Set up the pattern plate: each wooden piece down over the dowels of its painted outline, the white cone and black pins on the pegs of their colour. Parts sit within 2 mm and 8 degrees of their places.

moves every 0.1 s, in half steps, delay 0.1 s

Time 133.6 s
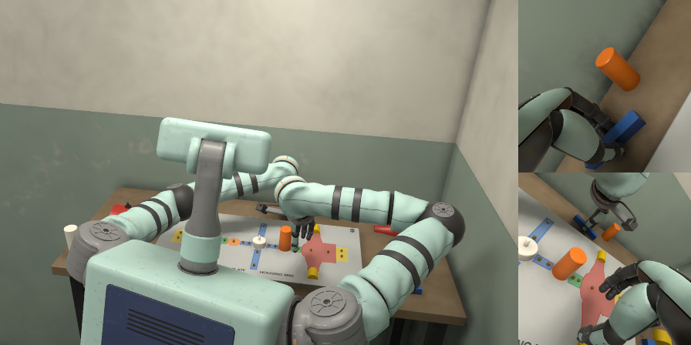C527 R531668487500600500545500589048t513509605i518569605m504569605e589621437 L533687552500600500460500408012t513476605i518453607m503451605e454653503

Lt502482494i499512495
R499494498 Lt502483495m500504498
R499484498 L498490497t502484495
R498472497 L498480497
R498458497 L496464495
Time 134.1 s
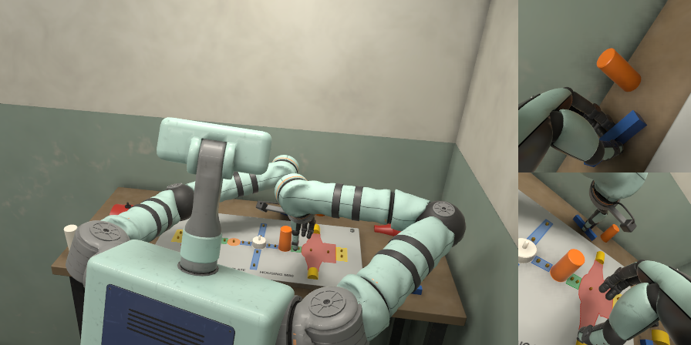C527 R531665487500600500545500589048t513509605i518569605m504569605e589619437 L533685552500600500460500408010t512475605i519453606m503451605e454652503

R498450497 L496450491
R499460498 L491434482
R499474498 L488418474
R499484498 L487406470
L487396467
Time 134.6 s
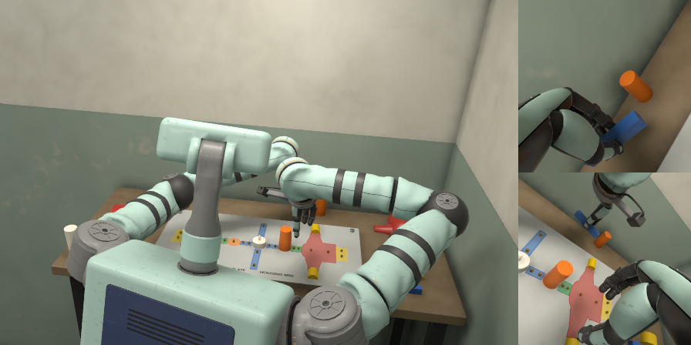C527 R531656487500600500545500589048t513509605i518569605m504569605e588614435 L531666547500600500460500408010t512475605i519453606m503451605e452644504

L485392466
L485394466
L488408471
L489428476
L491448482t504484495
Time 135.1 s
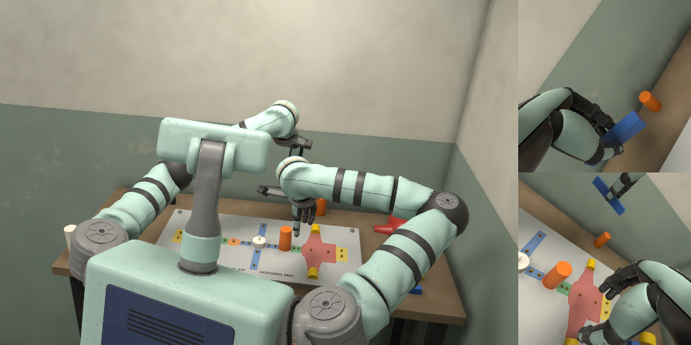C527 R531656487500600500545500589048t513509605i518569605m504569605e588614435 L528641539500600500460500408010t512475605i519453606m503451605e452630504

L494466489499500498500
L496482495
hold
hold
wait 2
R498490497e496488498 L498488494e502488496
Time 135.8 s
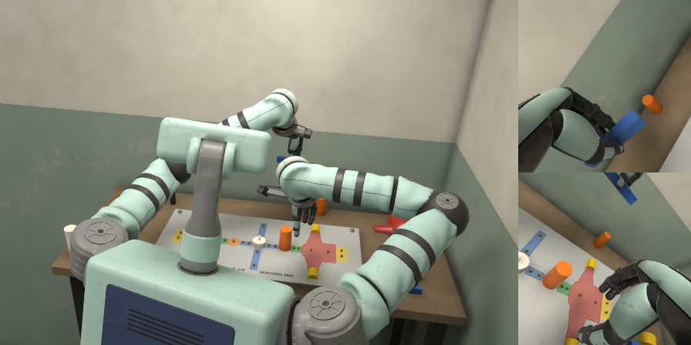C527 R531656487500600500545500589048t513509605i518569605m504569605e588614435 L527637538500600500460500408010t513475605i519453606m503451605e452627503

R496474495e490450483 L497470492e499468488
R495454494502500499500e484420472 L494452492502500499500e498450481
R497444492e483416470 L494444492e500444477
R496446495e483426475 L496448495e506448475
R500456500e486438481 L500460500e510456477
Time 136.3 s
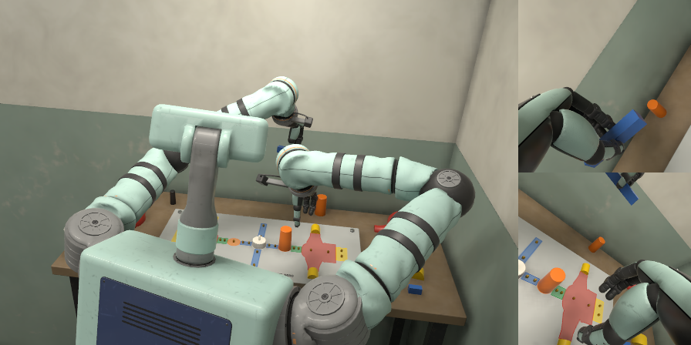C527 R530646486501600501545499589048t513509605i518569605m504569605e584593427 L526626537501600500460501408010t513475605i519453606m503451605e452614498

R504470505e488448487 L501472504e509466478
R501486504498500501500e490464493 L501490504498500501500
R498498501e493488500 L500500503
hold
hold
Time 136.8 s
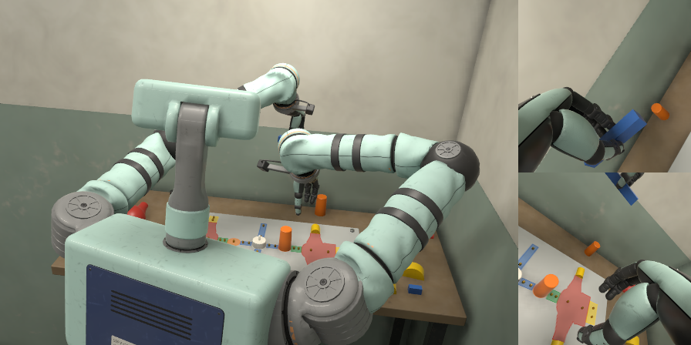C527 R531642487500600499546500589048t513509605i518569605m504569605e582585425 L527622538500600499460499408010t513475605i519453606m503451605e453609495

R499494498
hold
B501503505
B505510518
B510520535
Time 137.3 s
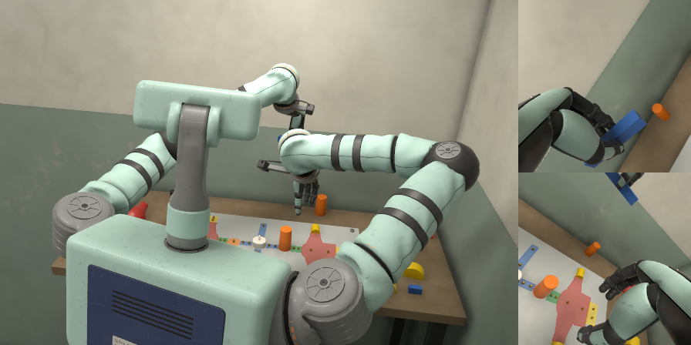C527 R529641488500600500544500590048t513509605i518569605m504569605e579585430 L525622539500600500462500408010t513475605i519453606m503451605e449609497

B514529549
B515534557
B515535558
B514531551
B511523539
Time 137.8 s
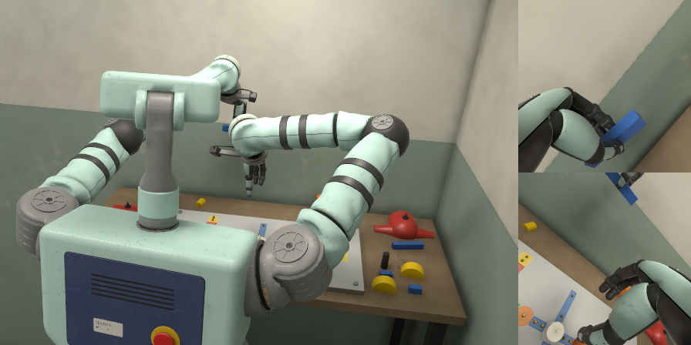C527 R493642512501600499526501597048t513509605i518569605m504569605e554585464 L478623561501600499480499402010t513475605i519453606m503451605e412609503

B506513522
hold
hold
hold
hold
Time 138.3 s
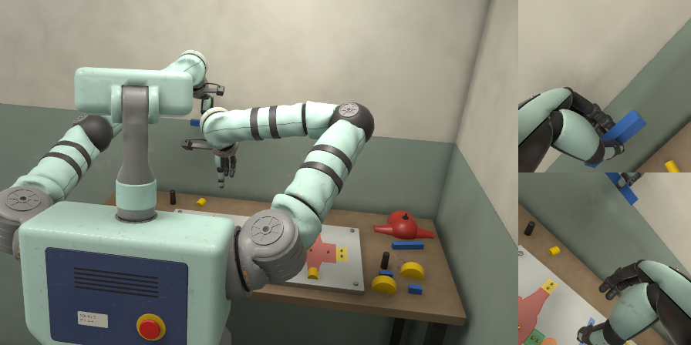C527 R484641516500600500521500598048t513509605i518569605m504569605e549585470 L467622564500600500486500401010t513475605i519453606m503451605e405609504

hold
hold
hold
Li498513495m501503499
hold
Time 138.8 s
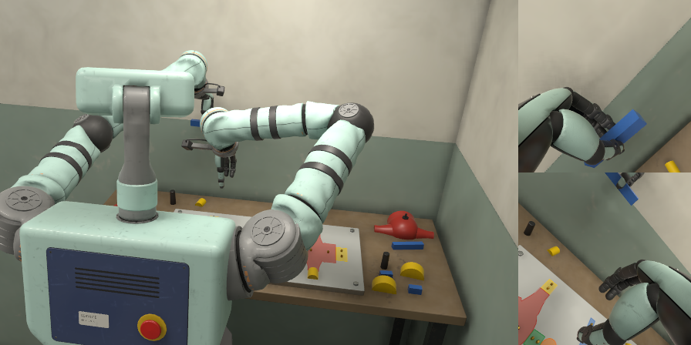C527 R483641516500600500521500598048t513509605i518569605m504569605e549585470 L466622564500600500486500401010t513475605i519453606m503451605e405609504

hold
R513502498t500501500i500499500 L500498493500502500500
R532508499500498500500t500505500i500497500m500498500 L504500485500506500500
R552512499500496500500t500502500i500498500 L510500477500510500500
R568516496500494500500t500503500i500498500 L517500470500516500500
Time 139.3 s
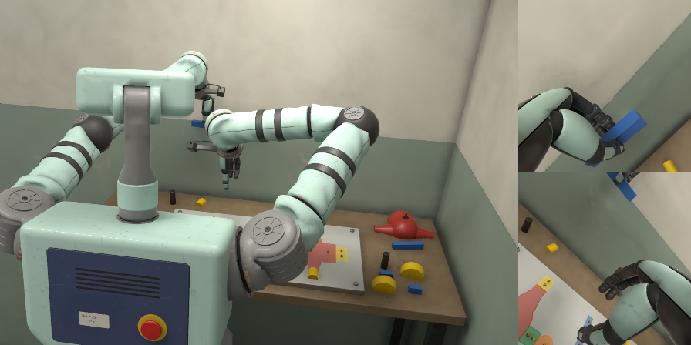C527 R488643516500600500519500598045t513511605i518568605m504568605e555588467 L467622562500600500483500402010t513475605i519453606m504451605e405610504

R583520497500494500500t500508499i499495500m500497499 L524504459500522500500
R596524498500494500500t500502500i500499500m500499500 L531506451500528500500
R600526497500494500500t500499500 L534506449500532500500
R599526498502494499500 L539508448499534498500
R599526498500494497500 L540510450499536498500
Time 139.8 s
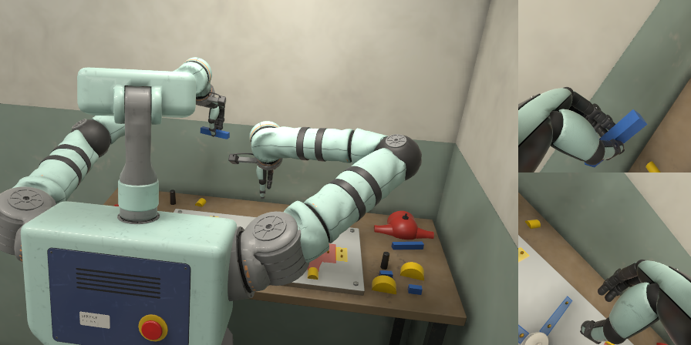C527 R514650516500600500513500599040t513514605i518566605m504567605e574598450 L476625551500600500459500409010t513475605i519453606m504451605e403614505

R599526498499494498500 L541508451500538500500
R599526498500494500500 L539508448500538500500
R600526499500492500500 L539510445499536498500
R599526498500492500500 L538512438499536498500
R599526498502494499500 L536514435500536500500
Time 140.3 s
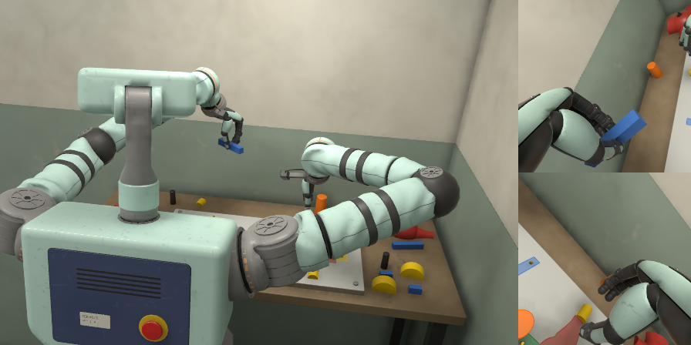C527 R542659516500600499506501600041t513513605i518566605m504567605e583603430 L488628536500600500429501429010t513475605i519453606m504451605e407619505

R597526499502494499500 L534520429500536500500
R597526499500494500500 L532524423499536498500
R599526498500494497500 L528532418497536500500
R600526497500492497500 L526538415498538501500e518546494
R599526498502492499500 L523548415500538500500
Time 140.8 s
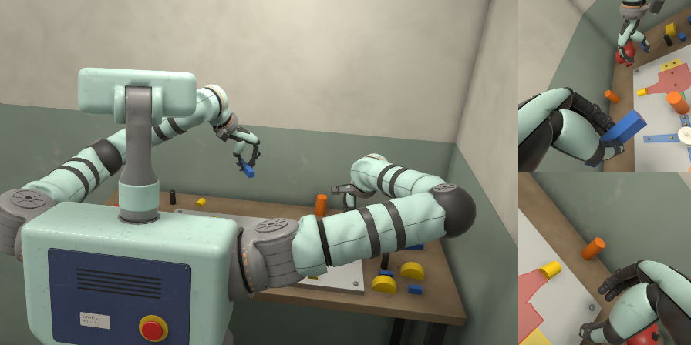C527 R571667516500600500500500600041t513513605i518566605m504567605e585605422 L498636516500600500409501458010t513475605i519453606m504451605e411628504

R600526499502494499500 L521558419500536500500
R599526498499494498500 L519568426500536500500
R596524498500492497500e501516527 L515578434499536498500
R582520498502494499500 L510586447497532500500e504566482
R563514500502496499500 L507590462498528501500e495554484
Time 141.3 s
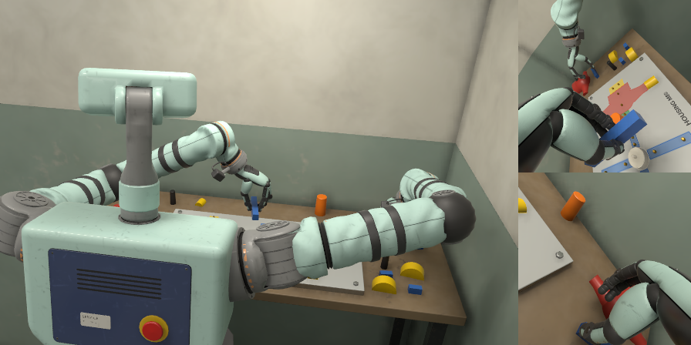C527 R599675516499600500493500600041t513513605i518566605m504567605e585609426 L504656495501600501400501492010t513475605i519453606m504451605e414645500

R543508497500496497500 L505582476500524500500e492544486
R526504498 L500566487499518498500e490526493
R512500499 L498546494499510498500e490516497
L496528498500504500500e496514495
L496512498500502500500
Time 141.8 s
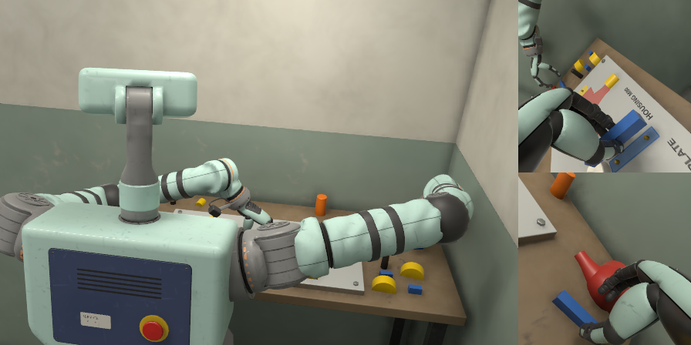C527 R608678517500600500491500600041t513513605i518566605m504567605e585611429 L505675491501600500400501509010t513475605i519453606m504451605e411653498

hold
hold
L499496498
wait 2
R496494498
L494496499
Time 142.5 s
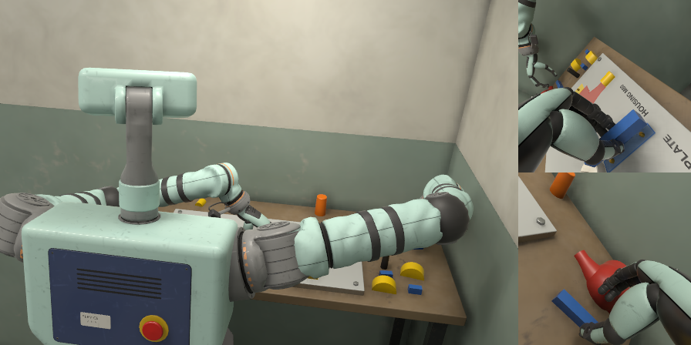C527 R608678517500600500491500600041t513513605i518566605m504567605e585611429 L505676491501600500400501510010t513475605i519453606m504451605e411653498

R496496498
hold
hold
hold
L498508501498496497500
L500518503498492494500t504484495
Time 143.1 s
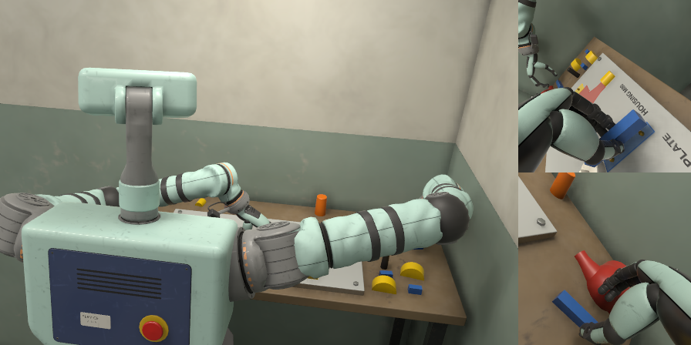C527 R608678517500600500491500600041t513513605i518566605m504567605e585611429 L505677491502600499400502508010t513475605i519453606m504451605e410655497

L498518501
L497516500500498497500
L497512500
L497508500
L499506498
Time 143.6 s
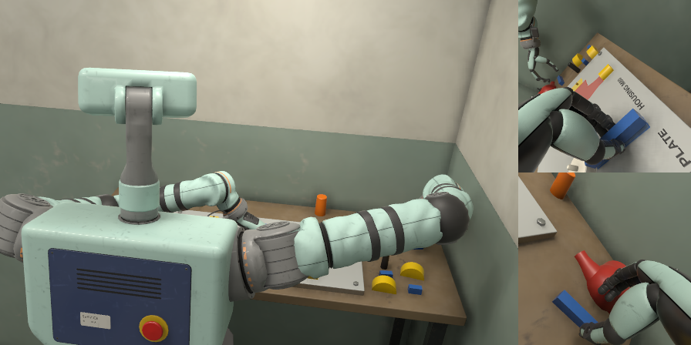C527 R608678517500600500491500600041t513513605i518566605m504567605e585611429 L505682492504600499400505506010t514475605i519453606m504451605e409659496

L498506497
hold
hold
hold
hold
R496508498t500503500i500497500m500497500 Lt502488496i498510496m500502499
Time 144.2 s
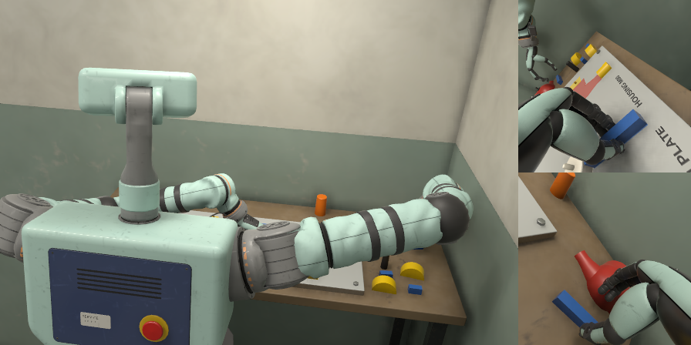C527 R608678517500600500491500600041t513513605i518566605m504567605e585611429 L505683492504600499400504506010t514475605i519453606m504451605e409659496

R496522498t500505500i500495500m500495500 Lt501496499i499503499m500501500
R498526497m500495500 Lt500501500i500499500m500499500
R499522498t500504500i500495500m500495500 L499496498t500501500i501499500m500499500
R496518498t500504500i500495500m500495500 L499492498t501502500i501498500m500498500
R496514498t500504500m500495500 L497484500t501502500i500498500m500497500
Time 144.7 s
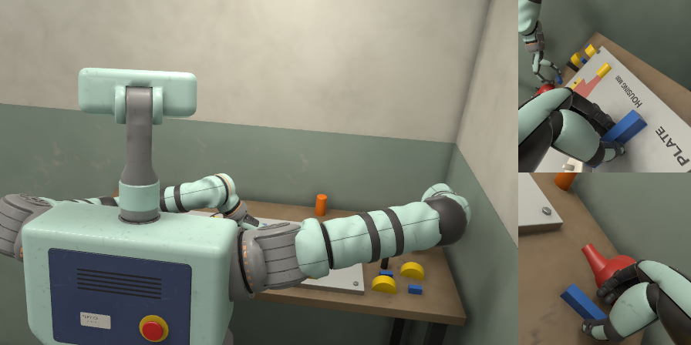C527 R607685517500600500491500600028t513518605i518559605m504560605e585614430 L505682492504600499400504506014t513477605i519451607m504450605e409659496

R498508497t500504500i500495500m500495500 L496474498t501505500i500494500m500494500
R498502497t500504500i500495500m500495500 L498466497t499508500i499487499m500490500
Rt499505500i500495500m500495500 L499468498t499505500i499489499
Rt499505500i500495500m500495500 L497474500t499502500m499495500
Rt500505500i500495500m500495500 L497484500
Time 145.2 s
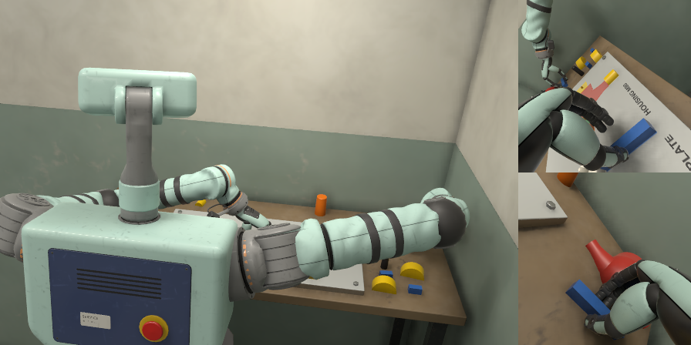C527 R607687516500600500491500600015t513525605i518552605m504552606e586615431 L505675492504600499400504506032t513484605i518439606m504439605e410654498

Rt500505500i500495500m500494500 Lt500499500
Rt500502500i500499500m500499500
Rt501507498i499497499m500498499 Li500501500
Rt501512496i499494498m500497498
Rt501515495i499492497m500495497
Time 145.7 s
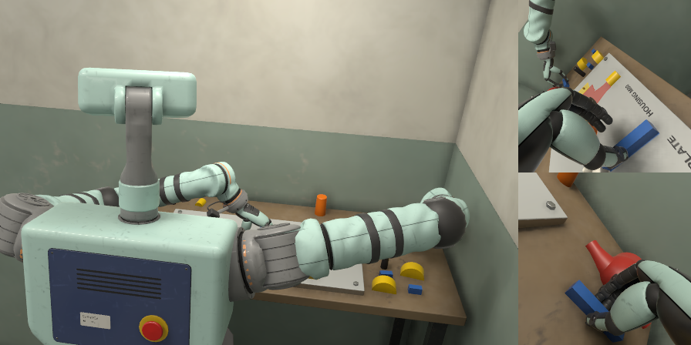C527 R607687516500600500491500600011t513527605i517550606m504550606e586615431 L505675492504600499400504506032t513483605i518439605m503439605e410654498

hold
R497488500t501514495i500490496m500494497
R494480499
R484476499500494500500m500494498
R469474499500486500500
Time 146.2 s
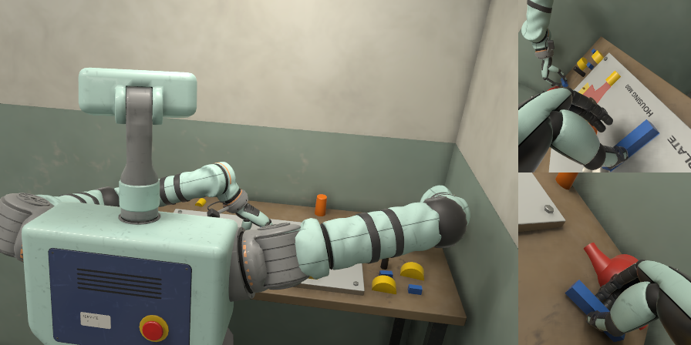C527 R606684517500600500489500599010t513527604i518549605m503550605e585614430 L505675492504600499400504506031t513483605i518439605m503439605e410654498

R447474503500480500500
R428474504500474500500
R415472504500468500500
R405470504500464500500
R401470505501462502500
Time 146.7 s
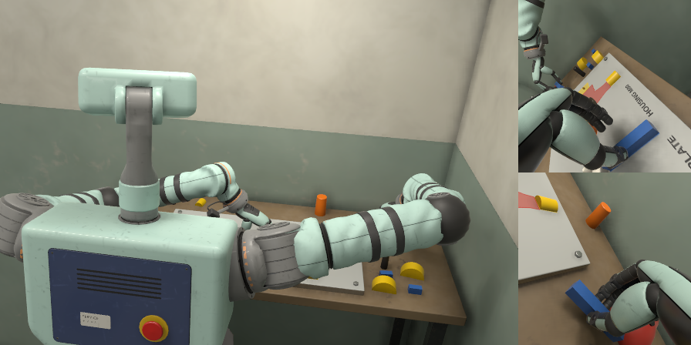C527 R587678518501600500464500593010t513527604i518549605m503549606e585611428 L505675492504600499400504506031t513483605i518439605m503439605e410654498

R401470505501462502500
R404472505498464501500e494496522
R402470506498464501500e493496530
R401470505501462502500e493500533
R401470505501462502500e491500534
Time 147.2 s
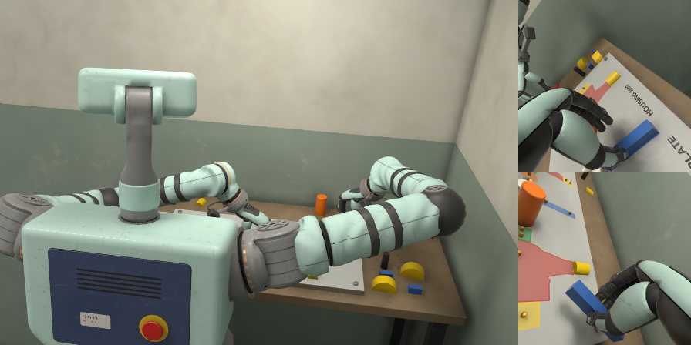C527 R560670520500600501433500574010t513527604i518549605m503549606e584609433 L505675492504600499400504506031t513483605i518439605m503439605e410654498

R402470504498464501500
R404470505498464501500
R402472506500462500500
R402474506500462500500
R398478505501464502500
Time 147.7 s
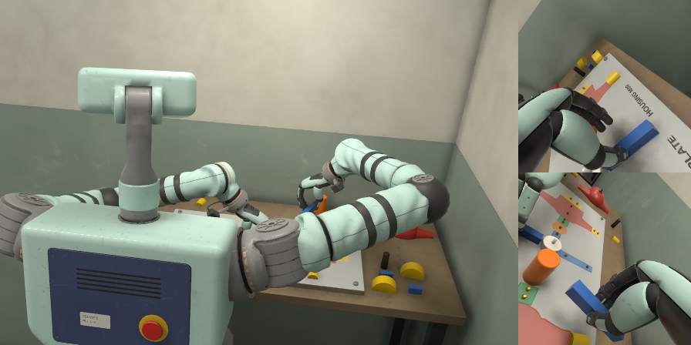C527 R533663522500600500411500546010t513527604i518549605m503549606e580610445 L505675492504600499400504506031t513483605i518439605m503439605e410654498

R398486505501464502500e468506564
R402506504500464500500e462508569
R412526504500466500500
R440544503500472500500
R466550501501480502500
